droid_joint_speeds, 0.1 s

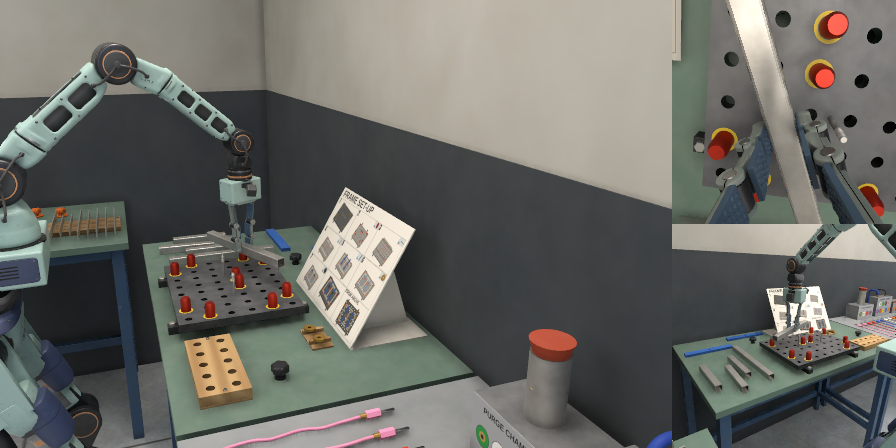R joints -3 42 3 89 -2 49 75, 582 47 926, 0 0 -100, -93 -37 0, 24. Torso joints 390. Base. Camera 215 -1489 1454, 37 88 -29, 92 -39 -1

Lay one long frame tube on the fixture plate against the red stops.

[0.26, 0.23, -0.02, -0.36, -0.02, 0.14, 0.65, 1.00, 0.002, 0.000, 0.000, 0.00]
